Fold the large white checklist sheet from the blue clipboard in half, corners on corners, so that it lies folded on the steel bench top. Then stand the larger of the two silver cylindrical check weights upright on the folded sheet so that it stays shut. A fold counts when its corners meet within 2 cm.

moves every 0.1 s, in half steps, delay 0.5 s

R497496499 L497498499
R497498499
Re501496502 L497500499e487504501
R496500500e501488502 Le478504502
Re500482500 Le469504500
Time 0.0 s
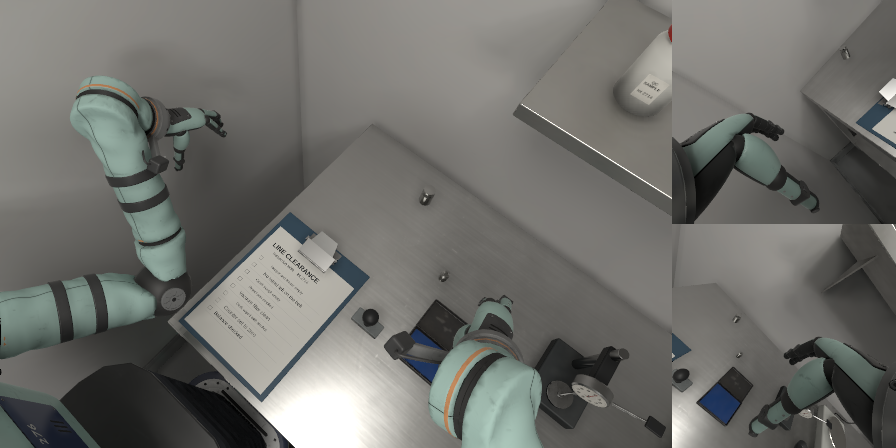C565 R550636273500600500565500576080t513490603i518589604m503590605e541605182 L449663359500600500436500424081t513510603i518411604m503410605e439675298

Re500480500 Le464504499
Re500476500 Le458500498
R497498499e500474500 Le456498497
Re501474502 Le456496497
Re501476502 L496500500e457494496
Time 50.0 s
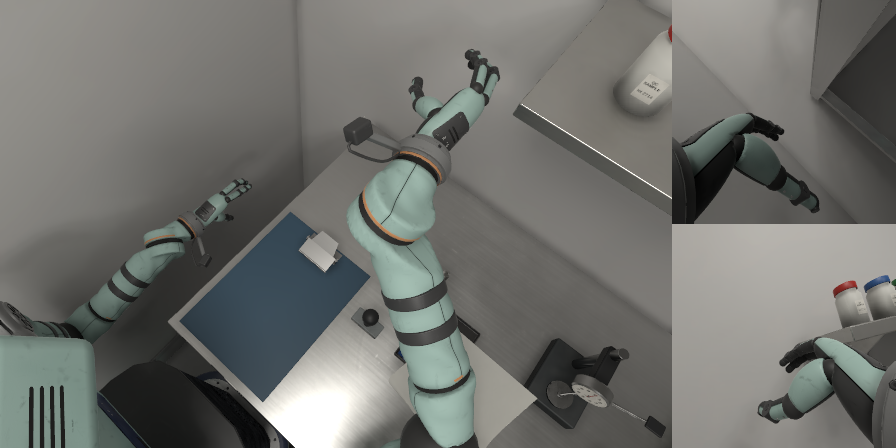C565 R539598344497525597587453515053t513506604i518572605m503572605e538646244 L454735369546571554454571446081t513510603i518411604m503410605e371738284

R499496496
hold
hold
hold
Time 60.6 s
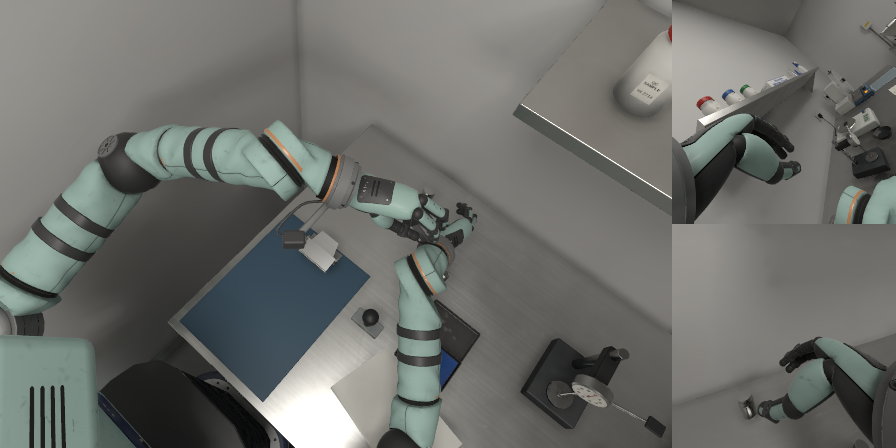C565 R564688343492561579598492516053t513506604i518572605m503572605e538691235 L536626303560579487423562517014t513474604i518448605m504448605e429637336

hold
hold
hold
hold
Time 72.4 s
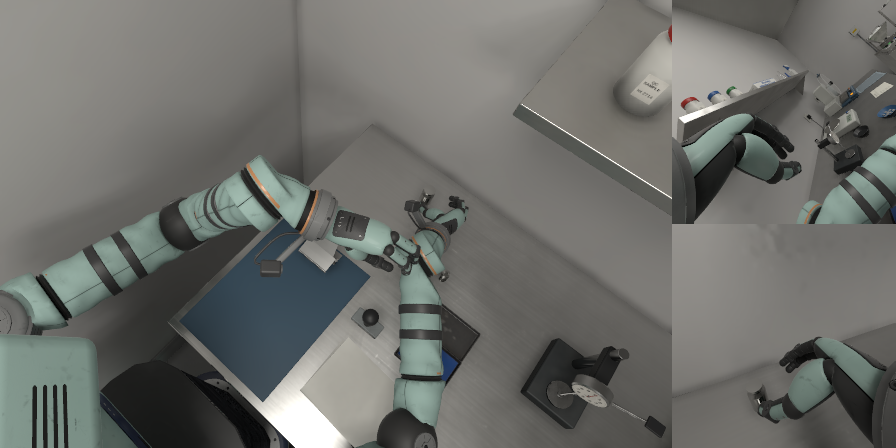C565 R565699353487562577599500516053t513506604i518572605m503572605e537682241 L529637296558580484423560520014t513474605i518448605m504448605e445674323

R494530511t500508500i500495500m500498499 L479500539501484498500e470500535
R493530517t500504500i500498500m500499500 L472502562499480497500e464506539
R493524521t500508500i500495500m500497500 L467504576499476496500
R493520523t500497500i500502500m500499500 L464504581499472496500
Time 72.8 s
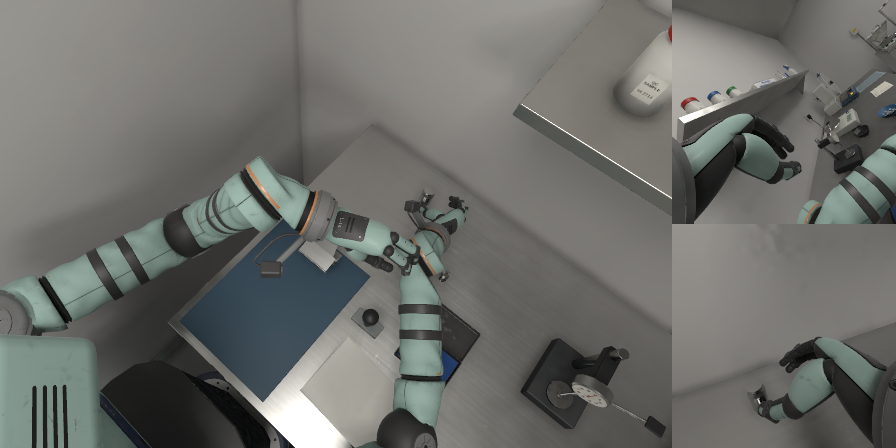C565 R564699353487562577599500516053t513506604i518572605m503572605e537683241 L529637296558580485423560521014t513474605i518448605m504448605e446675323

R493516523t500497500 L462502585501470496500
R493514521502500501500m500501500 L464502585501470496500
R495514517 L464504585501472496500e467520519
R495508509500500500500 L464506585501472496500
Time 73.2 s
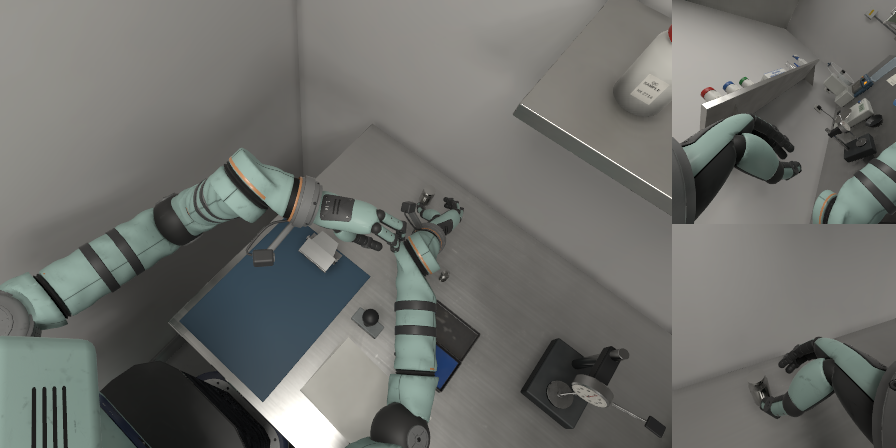C565 R564706357487562577599500516045t513512604i518568605m503571605e534684245 L524638309562579494422562509014t513474605i518448605m504448605e438676330

L465504583501470496500
L467504576501472496500
L473504565499476497500
L480502550501482498500
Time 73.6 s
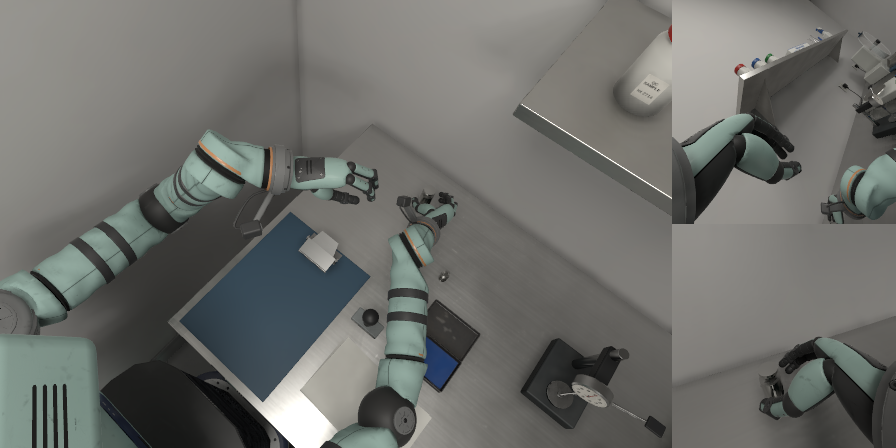C565 R563710362487561578599501516048t513509604i518570605m503570605e529684251 L516639328564577508424564492014t513474605i518448605m504448605e430680336

L485498533501486498500
L491498516
hold
hold
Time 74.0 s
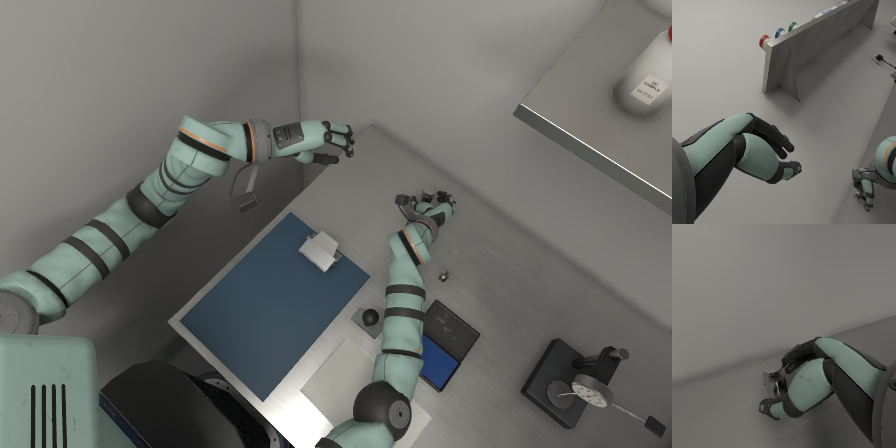C565 R563711362487562578599501516049t512509604i518570605m503570605e529684251 L509641346563575521429566477014t513474605i518448605m504448605e423683339

L499496496
hold
hold
hold
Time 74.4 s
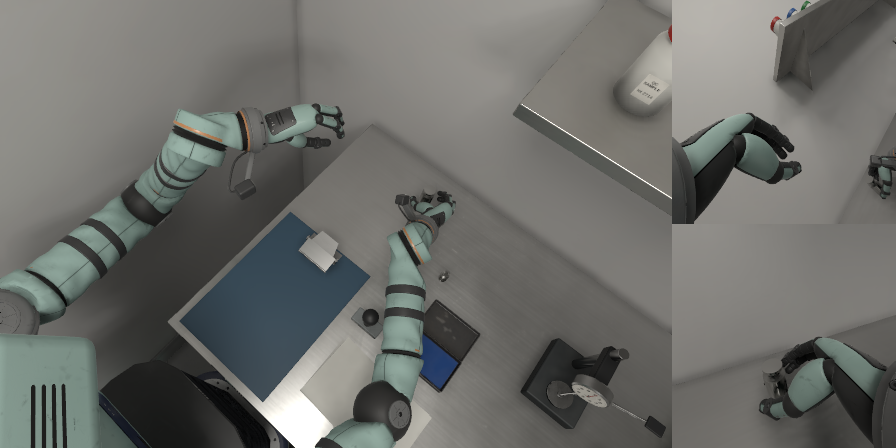C565 R563711362487562578599501516049t512509604i518570605m503570605e529684251 L507641351562574525431567472014t513474605i518448605m504448605e421684340

R497496495 L501496496
hold
L499496497
R497496497
hold
Re501488504
Re507472504
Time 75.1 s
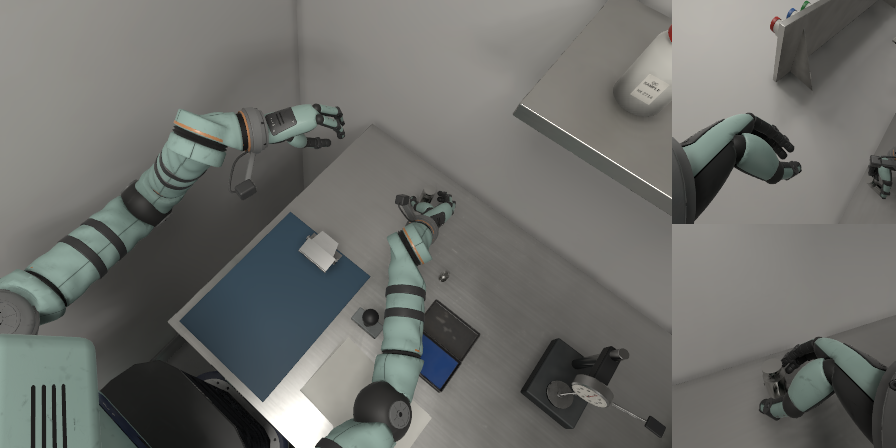C565 R563711362487562578599501516049t512509604i518570605m503570605e529684251 L507641351562574525431567472014t513474605i518448605m504448605e421683340

Re509462505
Re506458506
Re503458509
Re501460511
Re496460513
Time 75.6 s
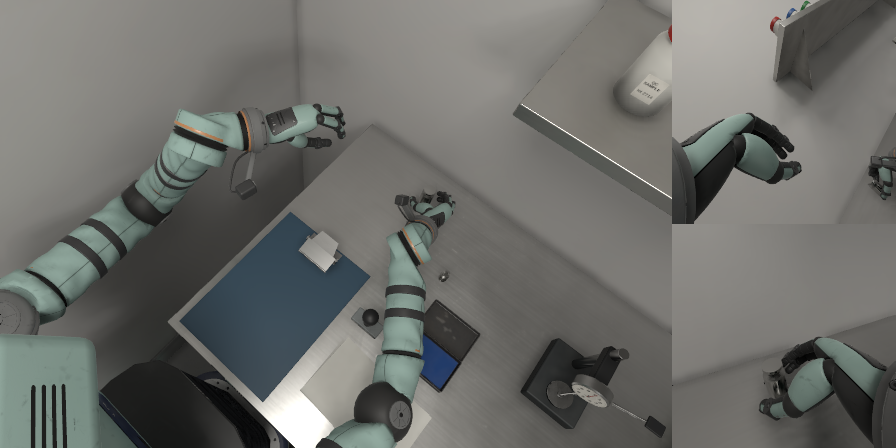C565 R562711362487562578599500516049t512509604i518570605m503570605e530681251 L507641351562574525431567472014t513474605i518448605m504448605e421683340

Re493462517
Re488462517
Re488470517
hold
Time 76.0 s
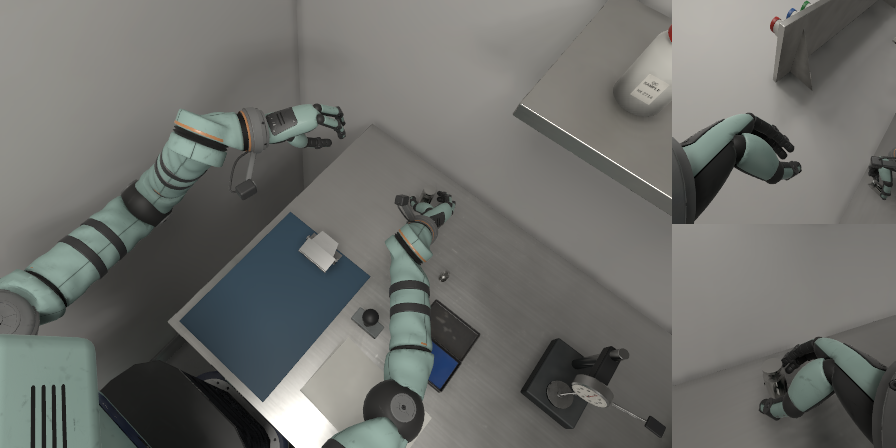C565 R563711362487561578599500516049t513509604i518570605m503570605e532672252 L507641351562574525431567472014t513474605i518448605m504448605e421683340

hold
hold
R496498492
R497498491
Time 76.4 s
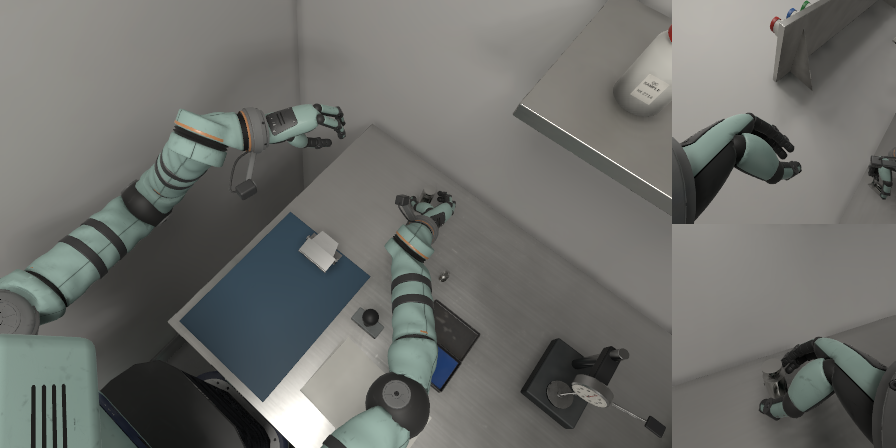C565 R563710362487561578599500516049t513509604i518570605m503570605e531663254 L507641351562574525431567472014t513474605i518448605m504448605e421683340

R496496492
hold
R497496497501500498500
hold
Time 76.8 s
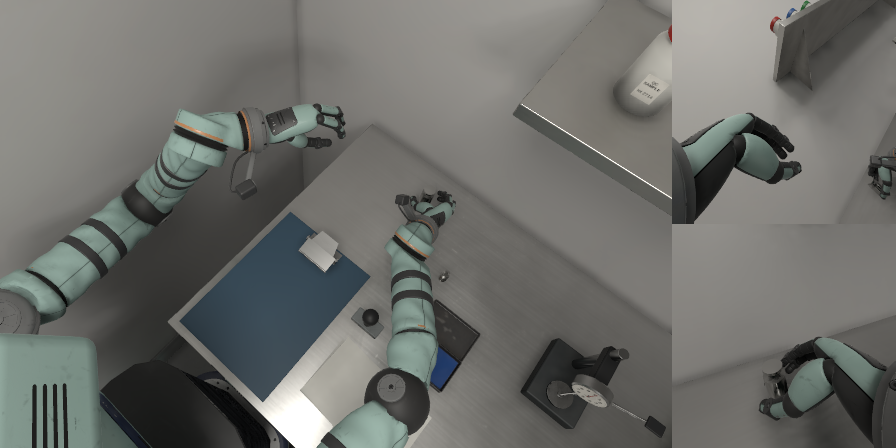C565 R563711362487562578599501516049t513509604i518570605m503570605e531663254 L507641351562574525431567472014t513474605i518448605m504448605e422683340

hold
Rt500503500i500497500m500497500
Rt500506500i500495500m500495500
hold
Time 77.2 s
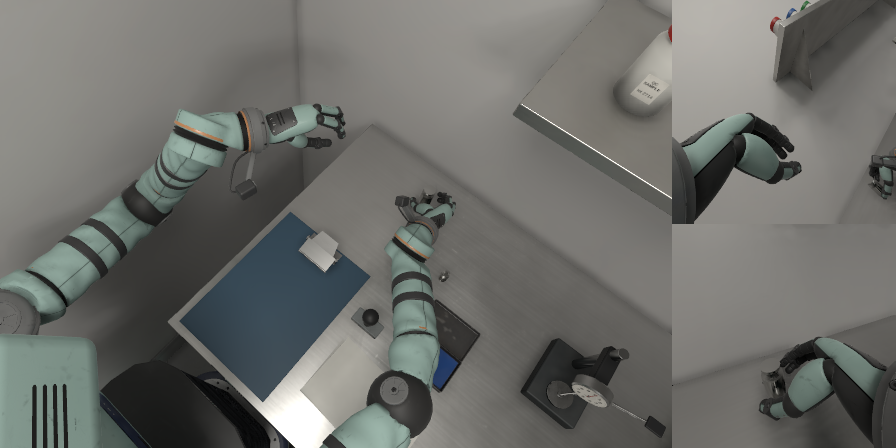C565 R563710362487562578599500516049t513509604i518570605m503570605e531663253 L507641351562574525431567472014t513474605i518448605m504448605e421683340

Rt500505500i500495500m500495500
Rt500504500i500495500m500495500
Rt500504500i500495500m500495500
Ri500495500m500495500
Rt500504500i500495500m500495500
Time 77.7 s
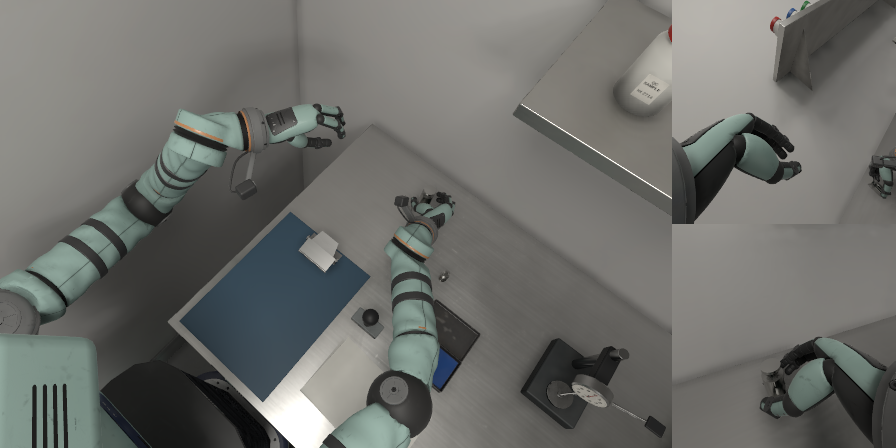C565 R563710362487562578599500516041t513513604i518566605m503566605e531663253 L507641351562574525431567472014t513474605i518448605m504448605e421683340

Rt500504500i500495500m500495500
Rt500504500i500500499m500495500
Rt500504500i500501500m500495500
Rt500499500m500495500
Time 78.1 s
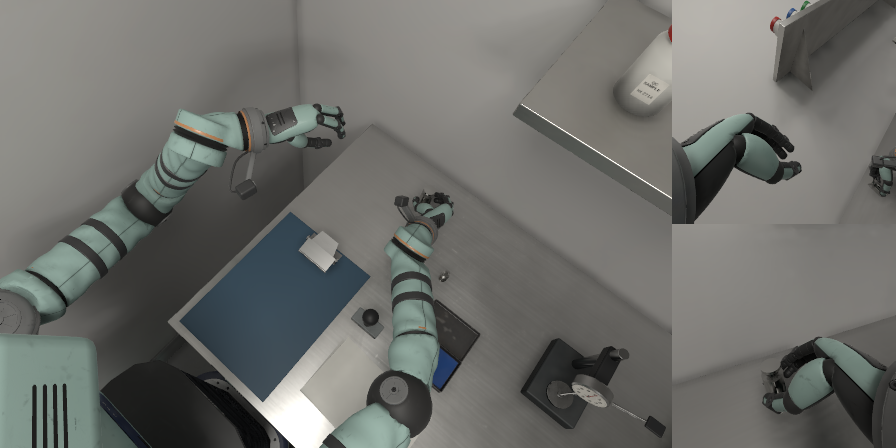C565 R563711362487562578599500516031t513517604i518561605m504561605e531663253 L507641351562574525431567472014t513474605i518448605m504448605e421683340

Rt500501500m500499500
Rt500506499i500496499m500499499
Rt501510498i500495499
Rt501508498m500498499
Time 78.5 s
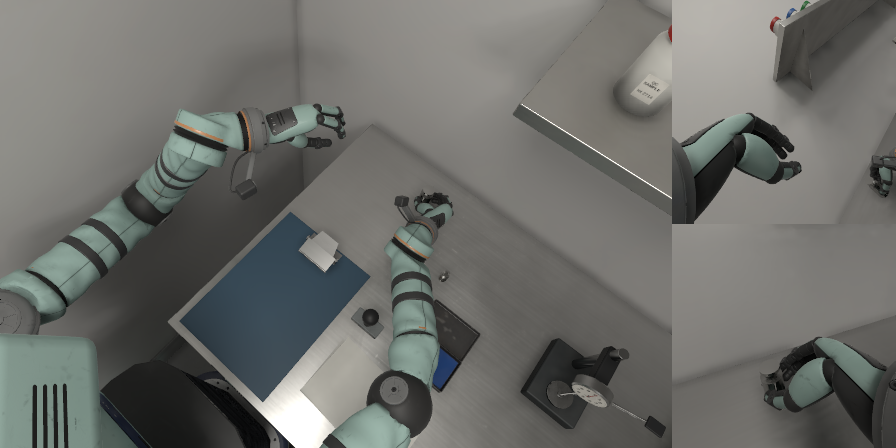C565 R563711362487562578599500516024t513520605i518559605m504555605e531663253 L507641351562574525431567472014t513474605i518448605m504448605e422683340

Rt501508498i500495499m500496499
Rt501509498i499493499m500495499
Rt501511497i499492498m500495498
Rt501512497
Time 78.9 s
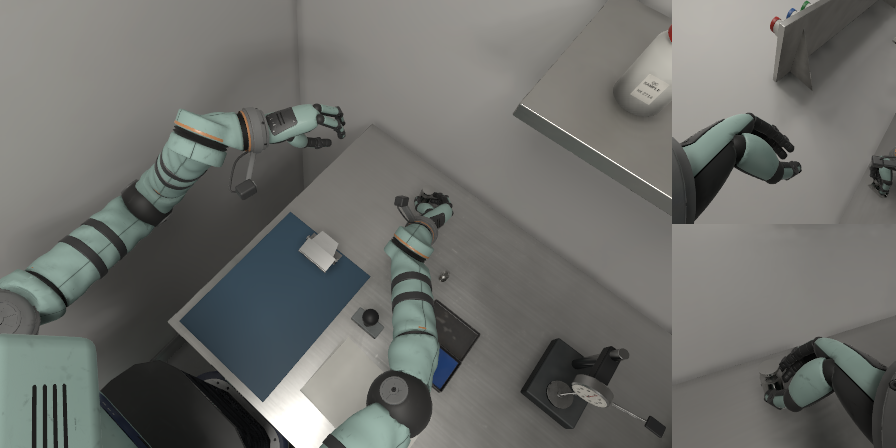C565 R563711362487562578599500516022t513522604i518558605m503554605e531663253 L507641351562574525431567472014t513474605i518448605m504448605e421683340

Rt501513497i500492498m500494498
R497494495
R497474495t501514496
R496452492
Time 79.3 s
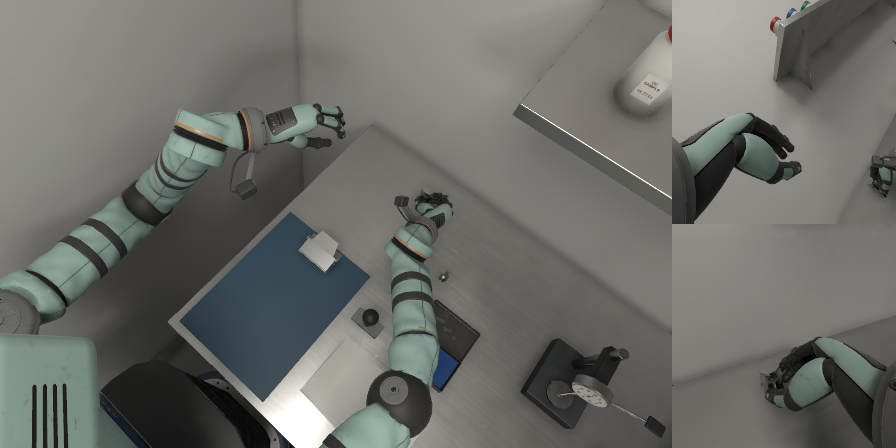C565 R563710362487562578599500516020t513522604i517557605m503554605e531663253 L507641351562574525431567472014t513474605i518448605m504448605e421683340

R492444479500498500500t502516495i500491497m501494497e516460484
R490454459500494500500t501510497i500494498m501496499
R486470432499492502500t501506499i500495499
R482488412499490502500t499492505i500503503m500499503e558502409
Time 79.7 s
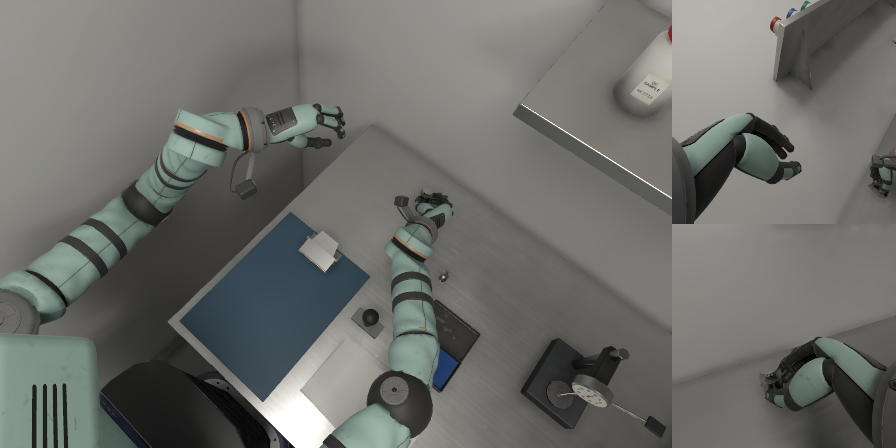C565 R563709362487562578599500516019t512523604i518556605m503553605e532662253 L507641351562574525431567472014t513474605i518448605m504448605e422684340

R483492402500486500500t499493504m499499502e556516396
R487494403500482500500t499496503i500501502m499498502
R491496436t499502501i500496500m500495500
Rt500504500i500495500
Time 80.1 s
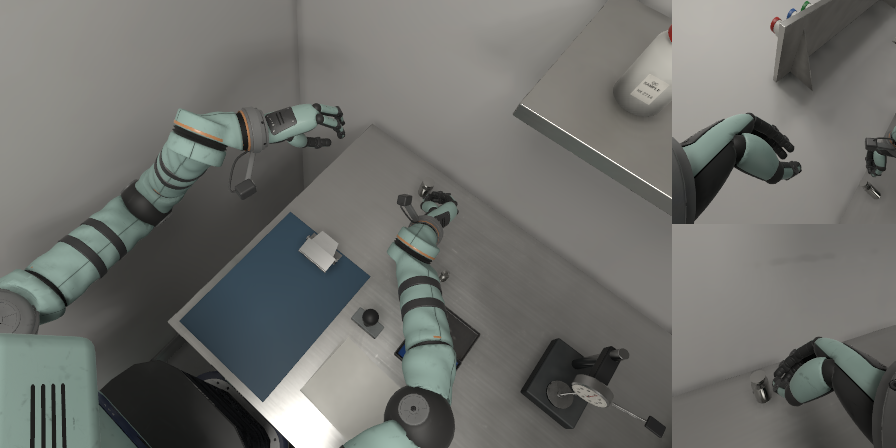C565 R561700353485562577598500519000t514538600i518547603m504547603e539652243 L507641351562574525431567472014t513474605i518448605m504448605e421683340

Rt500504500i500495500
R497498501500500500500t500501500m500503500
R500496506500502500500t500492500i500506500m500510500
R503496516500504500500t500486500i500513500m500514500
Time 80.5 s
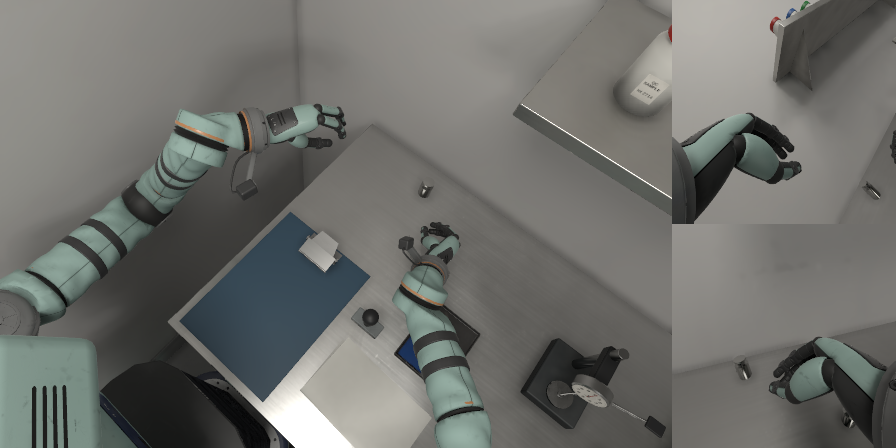C565 R559699335478561576596500528002t513532604i518549605m503545606e549654224 L507641350562574525431567473014t513474605i518448605m504448605e421683340

R503496524500504500500t500482500i500516500m500516500
R504496527500504500500t500481500i500519500m500517500
R506498527500504500500t500484500i500516500m500515500
R507498525501506498500m500511500
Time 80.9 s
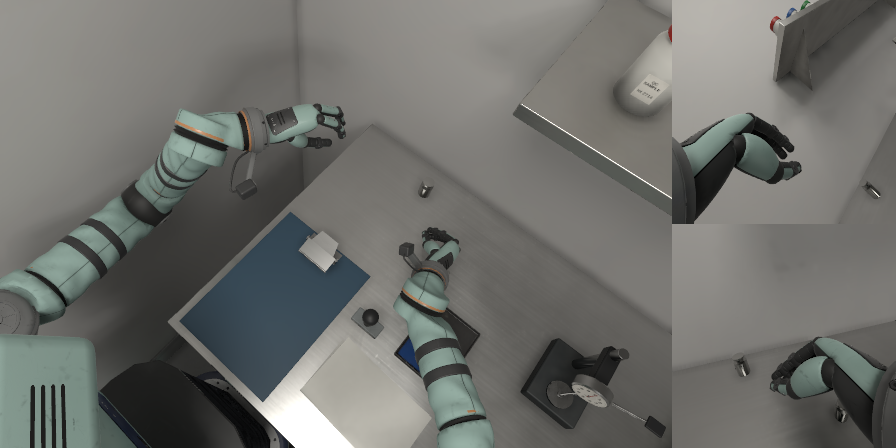C565 R559699336478562576596500528000t513534605i518546606m504545605e549654224 L507641351562574525431567472014t513474605i518448605m504448605e421683340

R505498525501506498500
R505498525500506500500
R505496525
R507496525500504500500t500499500
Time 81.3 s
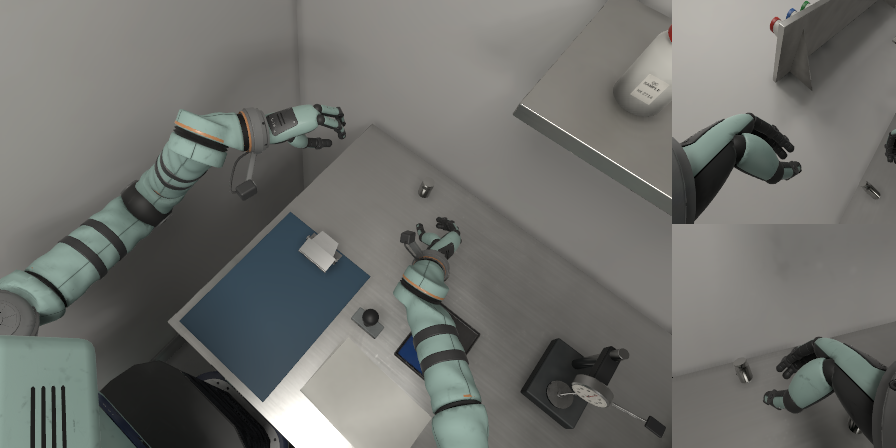C565 R560699342480562576597501525040t513513605i518566606m504565605e547655230 L507641351562574525431567472014t513474605i518448605m504448605e421683340

R507496525501506498500
R504496527501506498500e478504537
R505496525500504500500e478504537
R503498522500504500500e478508537
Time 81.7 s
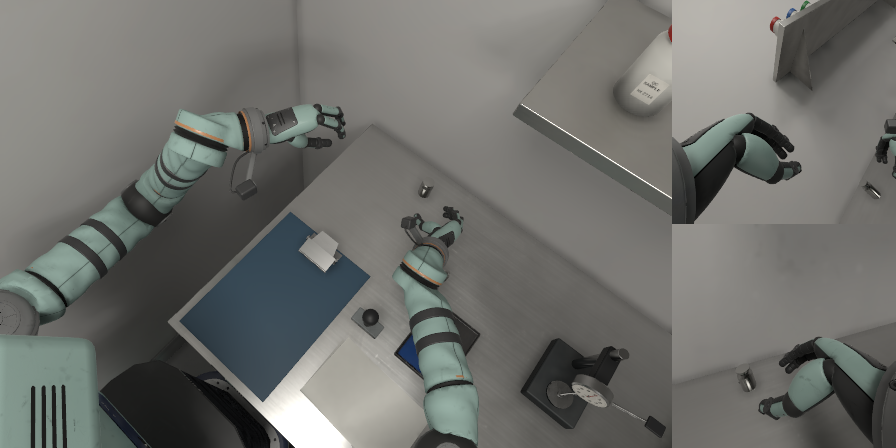C565 R562699348483562577598500522050t513508605i518571606m504571605e544656236 L507641351562574525431567472014t513474605i518448605m504448605e421683340

R502498513
R501496504
hold
hold
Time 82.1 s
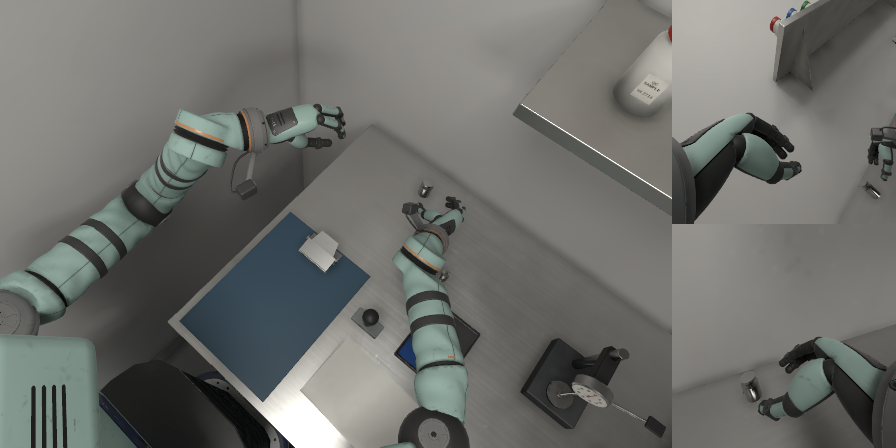C565 R563699354486562577598500518051t513507605i518571606m504571605e540657243 L507641351562574525431567472014t513474605i518448605m504448605e421683340

R496512507t500501500
R495528517t500503500i500499500m500499500
R493530521500502500500t500508500i500496500m500497500
R493524521t500502500i500499500m500499500
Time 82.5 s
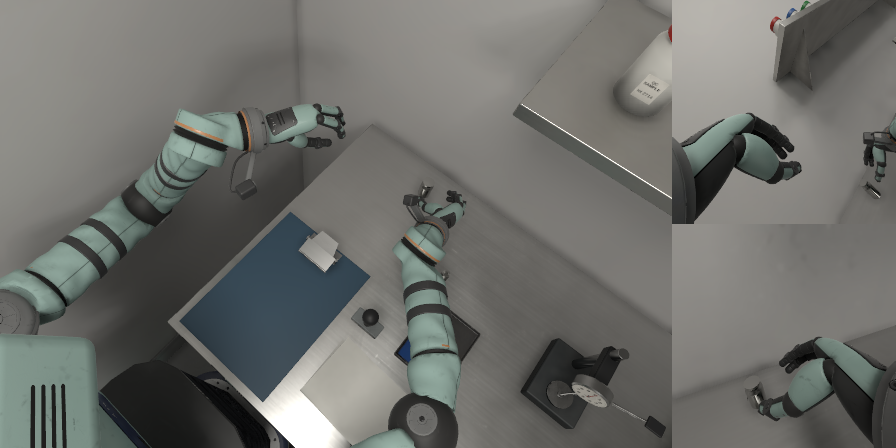C565 R564699356487562577599500517051t513507605i518571606m504571605e538657246 L507641351562574525431567472014t513474605i518448605m504448605e421683340

R493520523t500498500
R493520523t500496500m500501500
R494518519m500501500
R495514517
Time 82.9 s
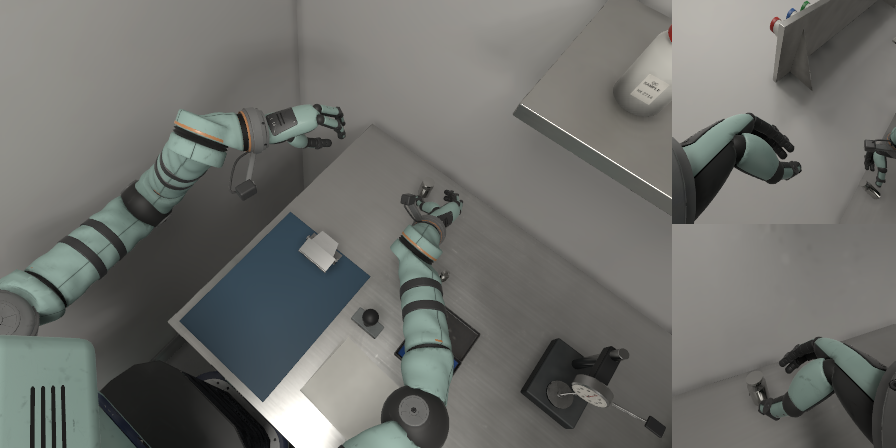C565 R563704360487562577599500517047t513510605i518570606m504570605e535661250 L507641351562574525431567472014t513474605i518448605m504448605e421683340

R495506509
hold
hold
hold
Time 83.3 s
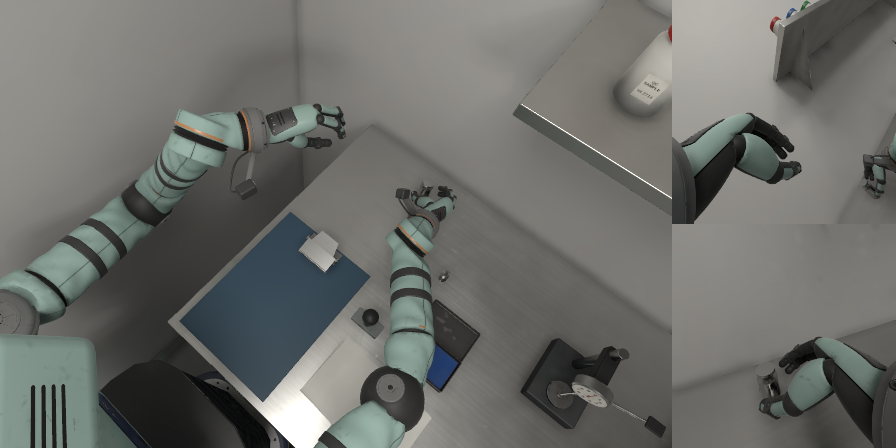C565 R563709365487562577599500516048t513509605i518570606m504570605e528667257 L507641351562574525431567472014t513474605i518448605m504448605e421683340

hold
hold
R496496492
hold
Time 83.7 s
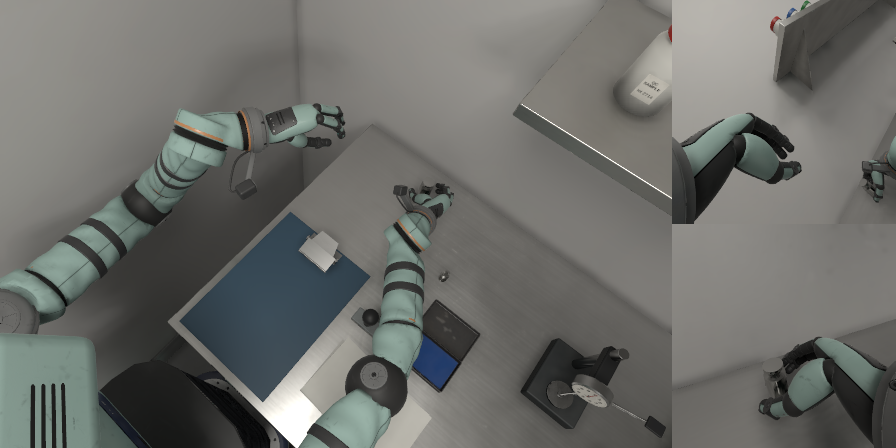C565 R562711367487562577599500516049t513508605i518570606m504570605e524668259 L507641351562574525431567472014t513474605i518448605m504448605e421683340

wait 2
Rt500505500i500496500m500495500
hold
Ri500496500m500495500
Rt500504500i500495500m500495500
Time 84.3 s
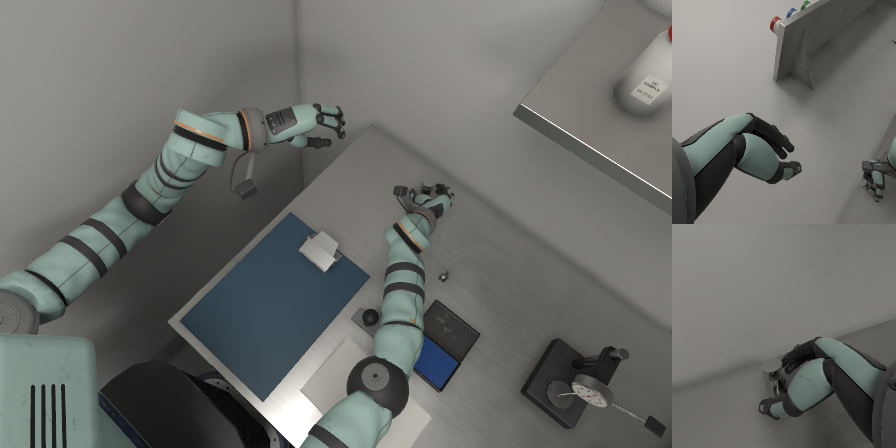C565 R562711367487562577599500516049t513508605i518570606m504570605e525668259 L507641351562574525431567472014t513474605i518448605m504448605e421683340

Rt500504500i500495500m500495500
Rt500504500i500494500m500495500
Rt500504500i500494500m500495500
Rt500505500i500494500m500495500
Rt500505500i500499500m500495500
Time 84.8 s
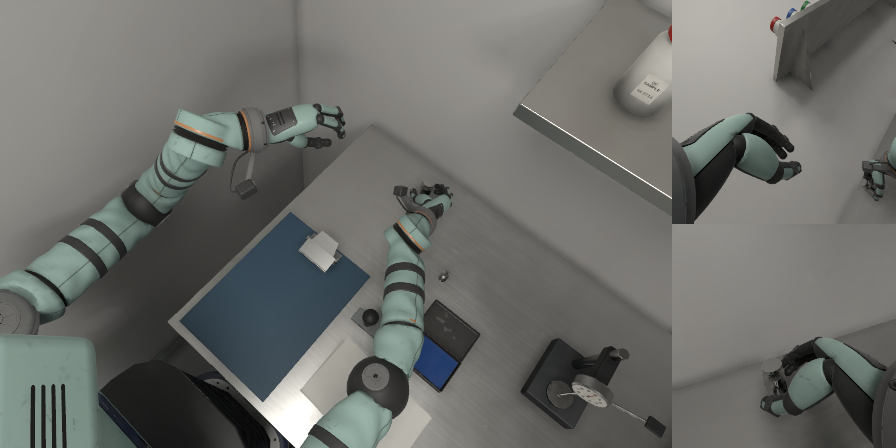C565 R562711367487562577599500516040t513513605i518566606m504565605e525668259 L507641351562574525431567472014t513474605i518448605m504448605e421683340

Rt500505500m500495500
Rt500506500m500495500
Rt500504499i500496499m500499499
Rt501511497i500491498m500497498
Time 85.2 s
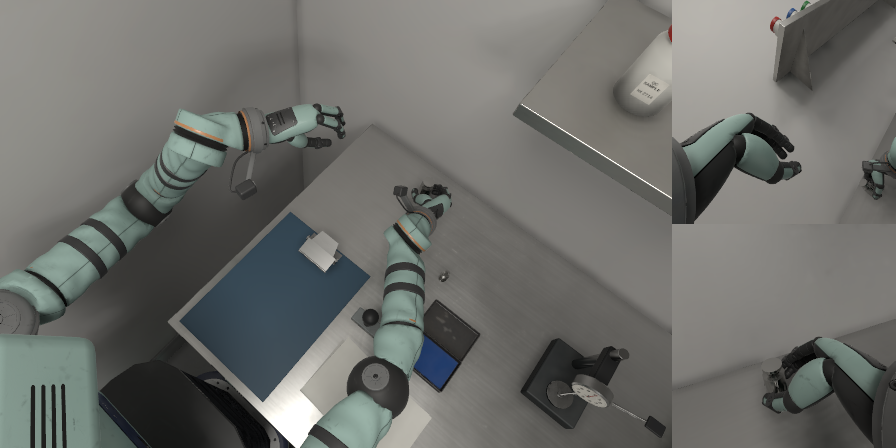C565 R562711367487562577599500516030t513517605i518560606m504559605e525668259 L507641351562574525431567472014t513474605i518448605m504448605e421683340

Rt501517494i499487496m500495497
Rt502519493i499487496m500493497
Rt502519494i499487496
hold
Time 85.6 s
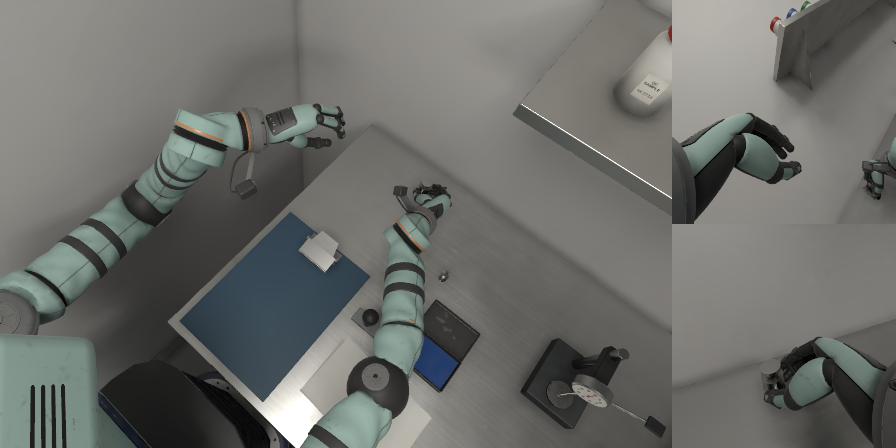C565 R562711367487562577599500516024t513521605i518559606m504555606e525668259 L507641351562574525431567472014t513474605i518448605m504448605e421683340

hold
R497474491
R494456486
R492452472
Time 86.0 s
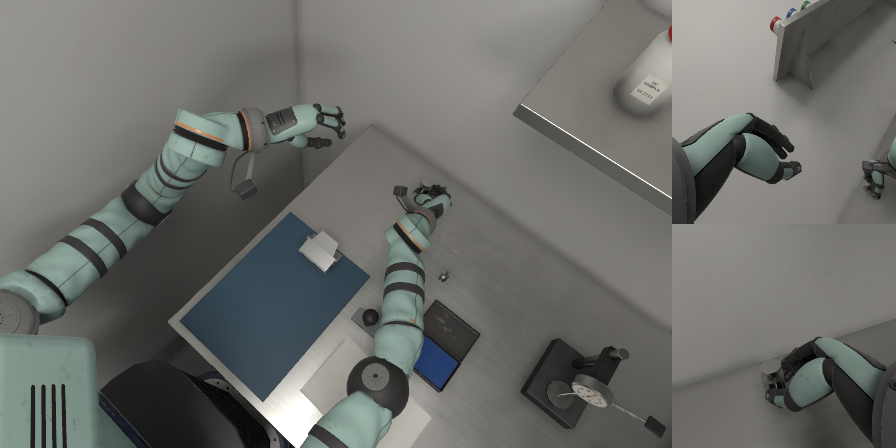C565 R562711367487562577599500516021t513522604i517557605m503555605e525668259 L507641351562574525431567472014t513474605i518448605m504448605e421683340

R491460457e543462457
R490470440502496501500e551464441
R486480424500492500500e555472427
R485486415500490500500e551478418
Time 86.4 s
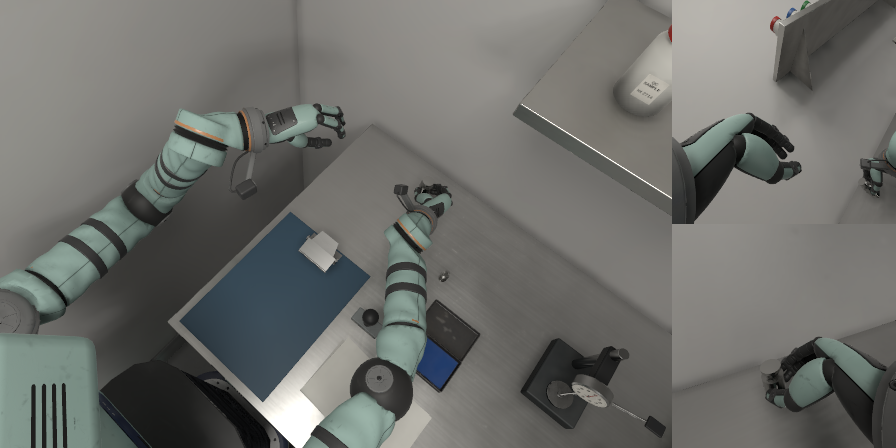C565 R562707366488562577599500516021t512522604i517557605m503555605e528665257 L507641351562574525431567472014t513474605i518448605m504448605e421683340

R484492411499488502500e546484416
R487494408499484502500e539486412
R492494407499480502500e532484407
R497494405499474502500e525482407
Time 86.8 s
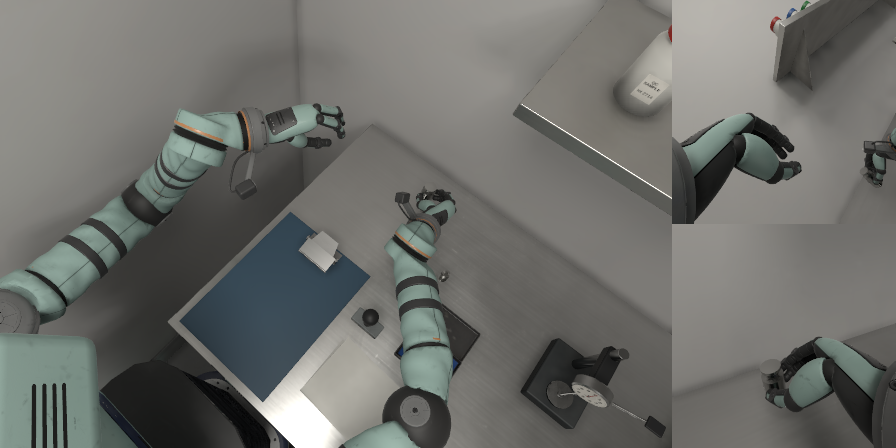C565 R560700354486562578598499518021t512522604i517557605m503555605e540657243 L507641351562574525431567472014t513474605i518448605m504448605e421683340

R500498401500472500500e518482403
R502498402500472500500
R501496404498470499500
R500498401498470499500
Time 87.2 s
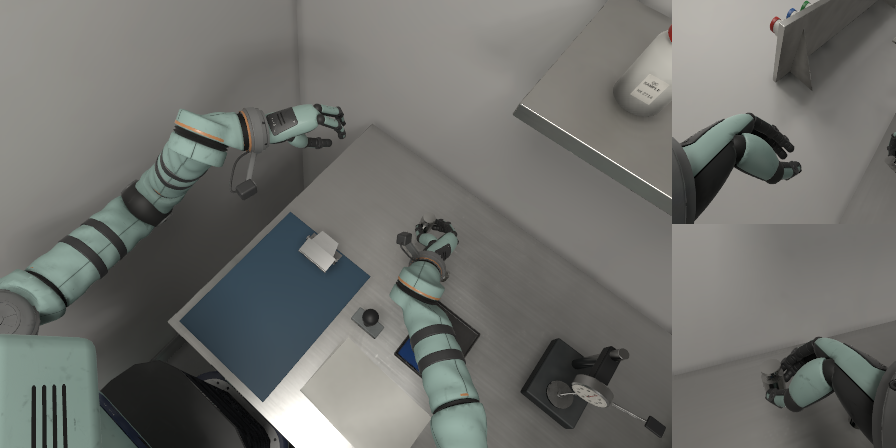C565 R558699335477561576596500529021t512522604i517557605m503555605e549653223 L507641351562574525431567473014t513474605i518448605m504448605e421683340

R498498403499470502500
R486498407499472502500
R473496414500474500500
R459498424500476500500
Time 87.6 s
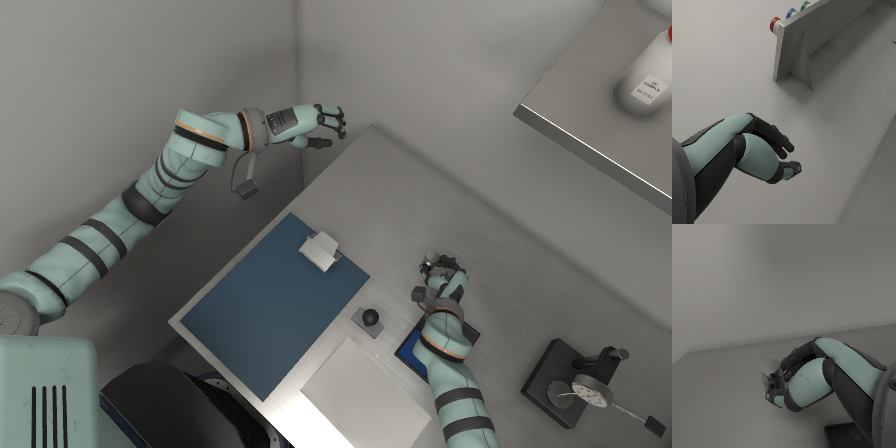C565 R559699314462562569588499548021t512522604i517557605m503555605e552648202 L507641351562574525431567473014t513474605i518448605m504448605e421683340

R447500430499476502500
R442500431499478502500
R444498434500478500500e481490454
R445498436500480500500e481500454
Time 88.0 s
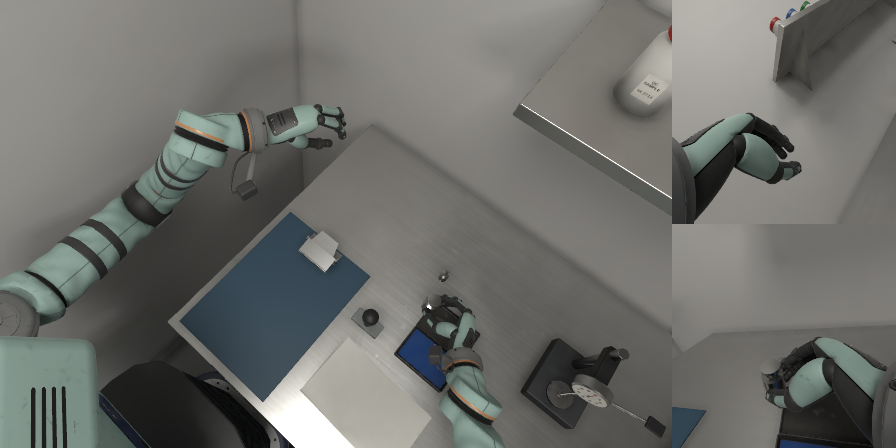C565 R556699293449562560576499565021t512522604i517557605m503555605e549639187 L507641351562574525431567473014t513474605i518448605m504448605e421683340

R446500439497482501500e480506452
R449500444e478512451
R453500451500496500500e477518448
R460500460
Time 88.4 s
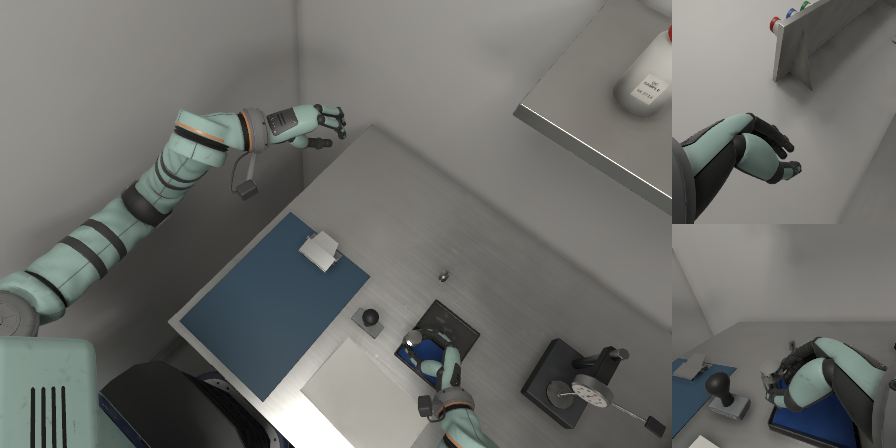C565 R545700278440561551565499576021t512522604i517557605m503555605e544636176 L507641351562574525431567473014t513474605i518448605m504448605e421683340

R469500467
R483496482
hold
hold
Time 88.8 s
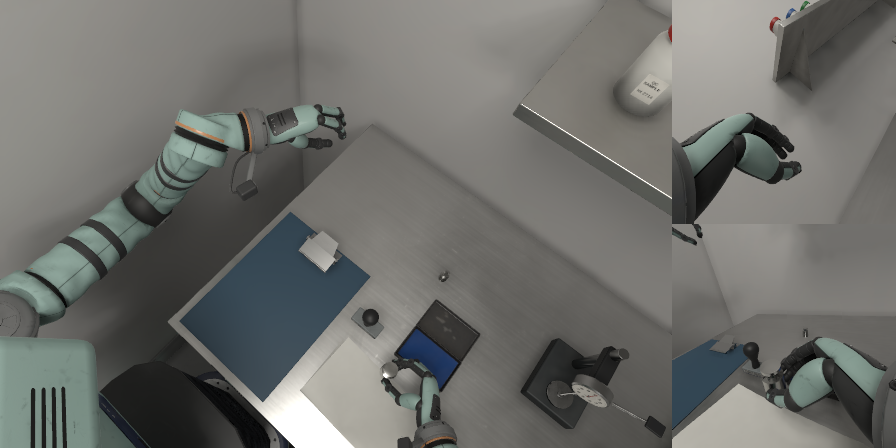C565 R534700266436561546559500581021t512522604i517557605m503555605e539638163 L507641351562574525431567473014t513474605i518448605m504448605e421683340

hold
R496494499
R494504498
R497520497
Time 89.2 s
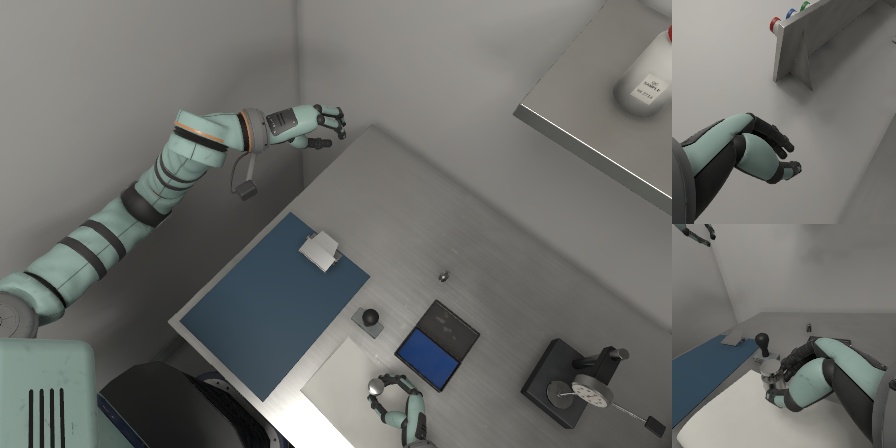C565 R531701261436561546558500581021t512522604i517557605m503555605e536641158 L507641350562574525431567473014t513474605i518448605m504448605e421683340

R498528499
R497526501
R496520501
R496516499
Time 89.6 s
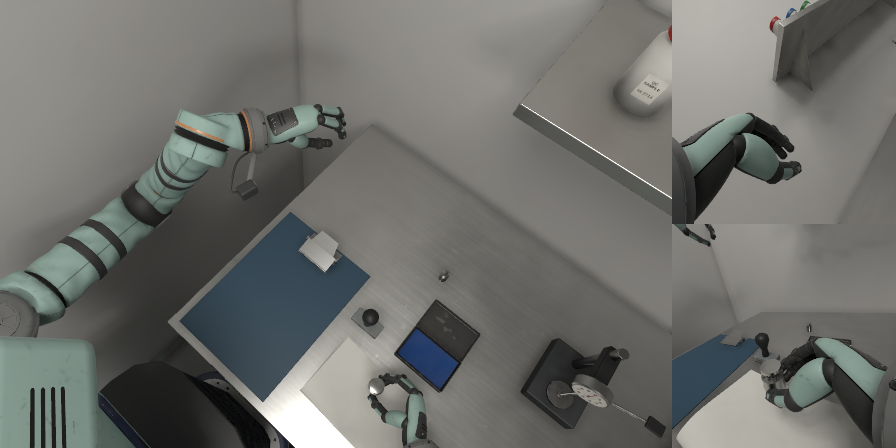C565 R530702261436561546558500581021t512522604i517557605m503555605e537640159 L507641351562574525431567473014t513474605i518448605m504448605e421683340

R494512498
hold
hold
hold
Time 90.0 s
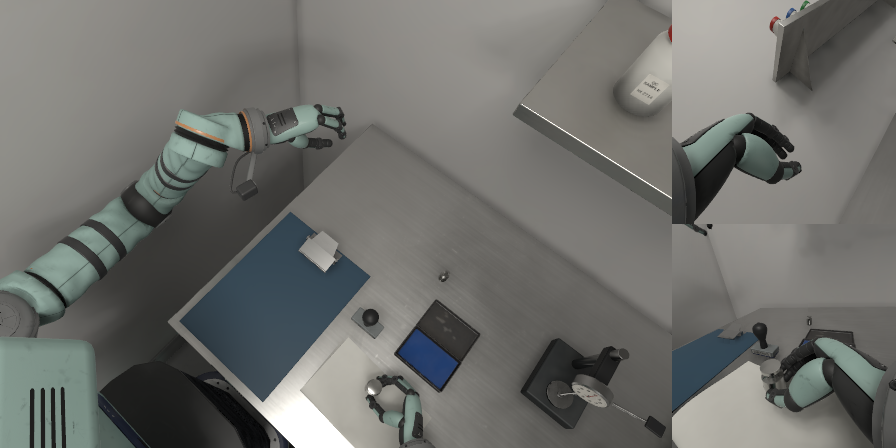C565 R531708262436561546558500581021t512522604i517557605m503555605e539640163 L507641351562574525431567472014t513474605i518448605m504448605e421683340

hold
R497496501
R499494504
R499494504
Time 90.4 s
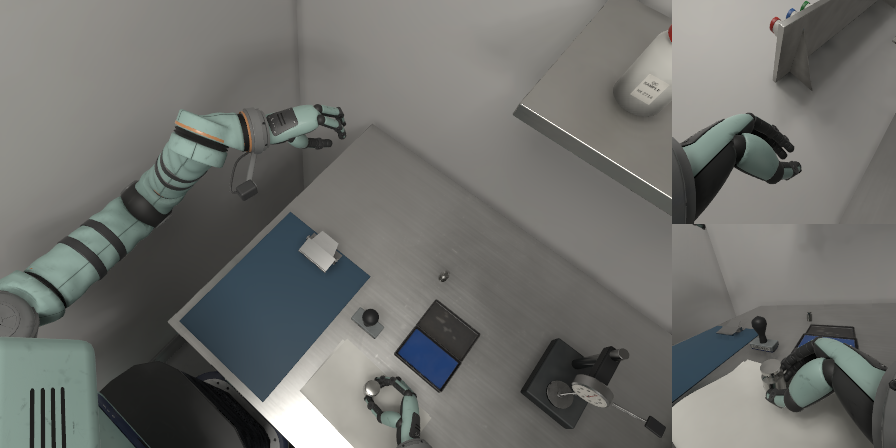C565 R530710261436561546558500581021t512522604i517557605m503555605e540641164 L507641351562574525431567472014t513474605i518448605m504448605e421683340

hold
hold
R496496501t502516495i500489497m500495498
Rt501507498i500495499m500498499
Rt500499500i500501500m500501500
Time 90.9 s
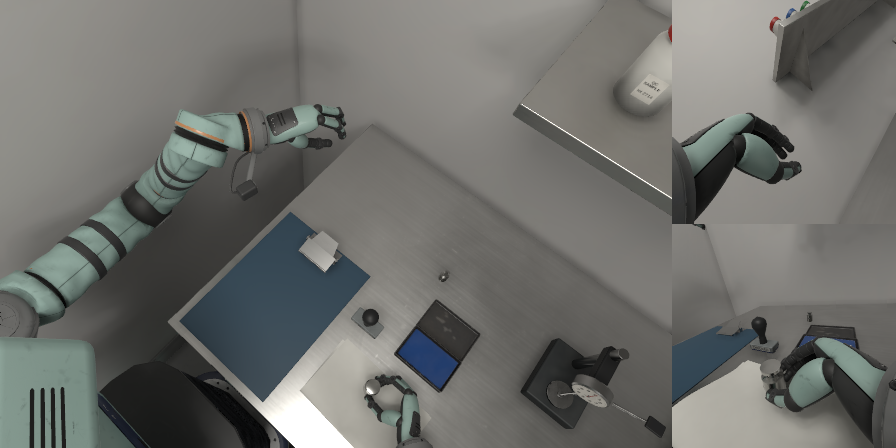C565 R530710262436561546558500581021t512522604i517557605m503555605e541641164 L507641351562574525431567472014t513474605i518448605m504448605e421683340

Rt500499500i500501500
Rt500499500i500502500m500502500
Rt500498500i500502500m500503500
Rt500495500i500504500m500505500
